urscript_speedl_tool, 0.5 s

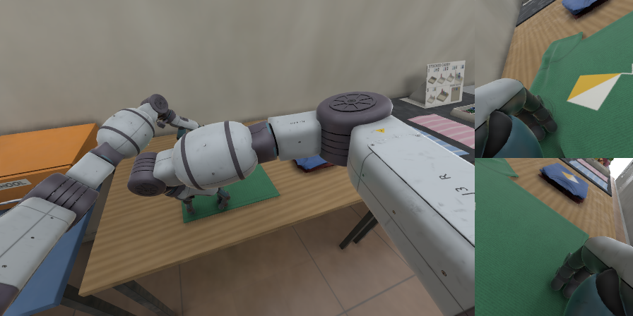R -109 516 352, 0 100 0, 93 0 37, 76, tips 22 10 153, 30 106 154, 6 107 154. L -227 514 717, 1 100 1, -89 2 -45, 76, tips 21 -10 153, 30 -106 155, 6 -106 155. Base. Head 8 40. Camera 1337, 0 64 77, 100 0 0

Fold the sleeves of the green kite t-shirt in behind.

speedl(in_tool([0.001, 0.001, 0.001, 0.00, 0.00, 0.00]), a=5) # right
rq_move(92) # right
set_thumb([-0.002, 0.000, 0.000]) # right
set_index([0.000, 0.000, 0.000]) # right
set_middle([0.000, -0.002, 0.001]) # right
speedl(in_tool([0.000, 0.000, 0.007, 0.00, 0.00, 0.00]), a=5) # left
rq_move(92) # left
set_thumb([0.000, 0.000, 0.000]) # left
set_index([0.000, 0.000, 0.000]) # left
set_middle([0.000, 0.000, 0.000]) # left
set_base([0.000, 0.000, 0.000])
set_head([0.00, 0.00])
